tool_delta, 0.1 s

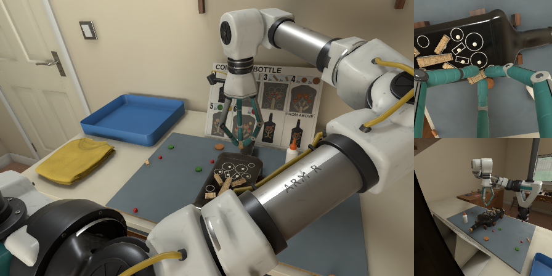R 66 401 576, 1 100 1, 88 -1 47, 10, tips 0 -13 199, 8 5 198, -10 6 199. Camera 576, -4 55 83, 100 7 0

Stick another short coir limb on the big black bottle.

R500455530501500493490t500505499i497498499m505495498
